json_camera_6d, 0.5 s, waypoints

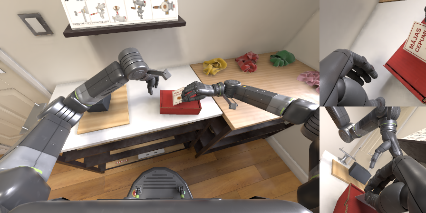R 126 -34 559, -74 42 52, -67 -41 -63, 0, tips 16 43 123, 21 54 125, 5 54 123, -12 52 121, -28 53 109. L -33 -86 548, 0 59 80, -33 76 -56, 35, tips 15 -22 124, 21 -72 125, 4 -72 125, -12 -73 122, -27 -75 110. Base. Camera 535, 0 -59 -80
{"right": {"position": [0.126, -0.034, 0.559], "rotation": [0.049, 0.813, -0.580, -0.666, -0.406, -0.626], "gripper": 0.000, "thumb": [0.016, 0.043, 0.123], "index": [0.021, 0.054, 0.125], "middle": [0.005, 0.054, 0.123], "ring": [-0.012, 0.052, 0.121], "little": [-0.028, 0.053, 0.109]}, "left": {"position": [-0.033, -0.086, 0.548], "rotation": [0.946, 0.262, -0.192, -0.325, 0.761, -0.562], "gripper": 0.035, "thumb": [0.015, -0.022, 0.124], "index": [0.021, -0.072, 0.125], "middle": [0.004, -0.072, 0.125], "ring": [-0.012, -0.073, 0.122], "little": [-0.027, -0.075, 0.110]}, "base": [0.000, 0.000, 0.000]}

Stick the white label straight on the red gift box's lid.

{"right": {"position": [0.132, -0.023, 0.574], "rotation": [0.048, 0.814, -0.579, -0.667, -0.406, -0.625], "gripper": 0.000, "thumb": [0.018, 0.054, 0.119], "index": [0.020, 0.044, 0.121], "middle": [0.005, 0.051, 0.121], "ring": [-0.012, 0.049, 0.120], "little": [-0.028, 0.053, 0.109]}, "left": {"position": [-0.005, -0.078, 0.550], "rotation": [1.000, 0.017, -0.009, -0.019, 0.807, -0.591], "gripper": 0.035, "thumb": [0.015, -0.022, 0.124], "index": [0.021, -0.072, 0.125], "middle": [0.004, -0.072, 0.125], "ring": [-0.012, -0.073, 0.122], "little": [-0.027, -0.074, 0.110]}, "base": [0.000, 0.000, 0.000]}
